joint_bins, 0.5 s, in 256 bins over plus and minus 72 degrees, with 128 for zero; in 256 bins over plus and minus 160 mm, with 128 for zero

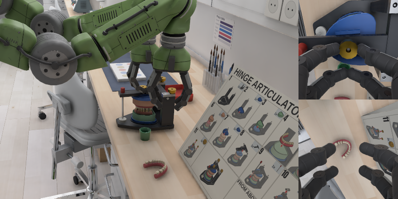R joints -4 -27 77 68 105 165 130, 441 -170 1032, 0 0 -100, 93 -36 0, 31, tips 18 -24 146, 18 23 147, -18 23 147, -18 -23 147. L joints -24 -21 71 62 122 145 -38, 435 40 987, -1 0 -100, 100 -7 -1, 18, tips 18 17 147, 18 -17 146, -18 -6 142, -18 6 142. Torso joints 816. Base. Camera 150 -924 1396, 27 87 -41, 96 -28 4

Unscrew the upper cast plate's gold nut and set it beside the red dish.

128 128 128 128 128 128 128 62 128 128 128 128 128 128 128 128 128 128 128 128 131 141 110 139 118 140 225 7 128 128 128 128 128 128 128 128 128 128 128 128 128 128 128 128
